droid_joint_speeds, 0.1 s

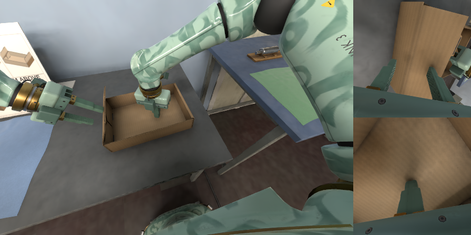R joints 131 9 -124 94 132 -71 122, 535 -31 15, 0 0 -100, -49 -87 0, 0. L joints 98 60 -75 110 134 -78 69, 528 167 94, 2 -64 -77, 3 -77 64, 57. Torso joints 139. Base. Head -17 54. Camera 233 -21 398, 56 -17 -81, -29 -96 0

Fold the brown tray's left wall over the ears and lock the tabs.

[0.00, 0.00, 0.00, 0.00, 0.00, 0.00, 0.00, 1.00, 0.01, -0.13, -0.05, 0.03, -0.18, 0.04, 0.11, 0.48, 0.000, 0.000, 0.000, 0.00, 0.00, 0.00]
